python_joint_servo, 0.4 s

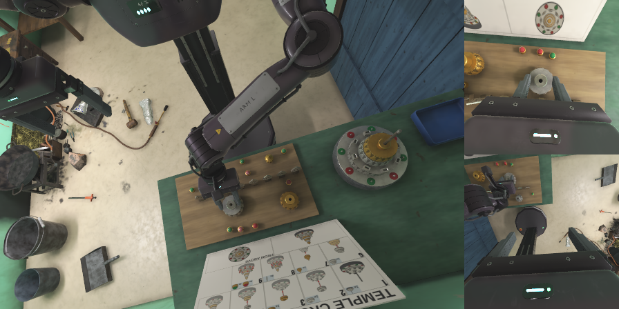R joints 159 45 -125 125 -81 46 159, 363 -200 456, 0 0 -100, 0 -100 0, 110. L joints 72 9 -107 80 -55 -43 -25, 526 -22 70, 50 0 -86, 0 -100 0, 45. Torso joints 871. Base. Camera 640 101 778, -35 -10 -93, 23 95 -19
right.servo_j([2.768, 0.785, -2.186, 2.186, -1.406, 0.810, 2.777])
right.gripper.move(0.110)
left.servo_j([1.250, 0.154, -1.861, 1.401, -0.960, -0.751, -0.443])
left.gripper.move(0.045)
torso.move(0.871)
base.move(0.000, 0.000, 0.000)

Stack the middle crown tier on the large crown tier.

right.servo_j([2.767, 0.786, -2.187, 2.186, -1.407, 0.809, 2.776])
left.servo_j([1.249, 0.155, -1.865, 1.400, -0.951, -0.750, -0.447])
